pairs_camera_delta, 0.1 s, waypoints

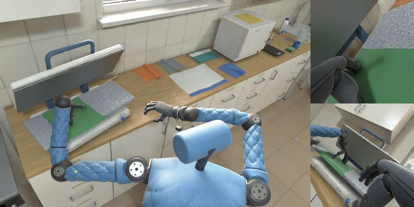R -22 67 1160, -61 40 68, -68 -71 -18, 45, tips 17 16 124, 26 78 125, 6 78 124, -15 78 121. L -468 65 1215, -15 73 67, 30 68 -67, 96, tips 19 10 122, 29 -106 123, 6 -107 125, -18 -106 121. Camera 1911, 10 -74 -67

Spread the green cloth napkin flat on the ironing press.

R: position x=-1 y=+0 z=+1 grip=+1 thumb thumb_x=+0 thumb_y=+0 thumb_z=+0 index index_x=+0 index_y=+1 index_z=+0 middle middle_x=+0 middle_y=+0 middle_z=+0 ring ring_x=+0 ring_y=+0 ring_z=+0 | L: position x=-39 y=+17 z=-16 rotation rx=+0.1 ry=-1.8 rz=-1.4 thumb thumb_x=-1 thumb_y=-3 thumb_z=+1 index index_x=+0 index_y=+0 index_z=+0 middle middle_x=+0 middle_y=+0 middle_z=+0 ring ring_x=+0 ring_y=+0 ring_z=+0
